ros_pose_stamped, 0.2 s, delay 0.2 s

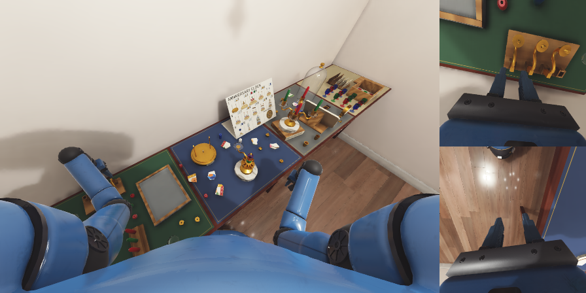R 394 -405 824, 0 0 -100, 66 75 0, 41. L 431 602 891, 3 2 -100, -61 79 0, 29. Base. Head -1 54. Camera 103 -1 1622, 58 -1 -81, -1 -100 0
right_pose: {position: {x: 0.3936, y: -0.4053, z: 0.8239}, orientation: {x: 0.352, y: 0.936, z: 0.000, w: 0.000}}
right_gripper: {position: 0.0411}
left_pose: {position: {x: 0.4310, y: 0.6019, z: 0.8912}, orientation: {x: -0.324, y: 0.946, z: 0.003, w: 0.015}}
left_gripper: {position: 0.0295}
base: {forward: 0.0000, left: 0.0000, turn_left: 0.000}
head: {pan: -0.010, tilt: 0.950}

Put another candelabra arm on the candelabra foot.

right_pose: {position: {x: 0.3936, y: -0.4056, z: 0.8240}, orientation: {x: 0.352, y: 0.936, z: 0.000, w: 0.000}}
left_pose: {position: {x: 0.4312, y: 0.6007, z: 0.8770}, orientation: {x: -0.324, y: 0.946, z: 0.005, w: 0.015}}
base: {forward: 0.0001, left: 0.0000, turn_left: 0.000}
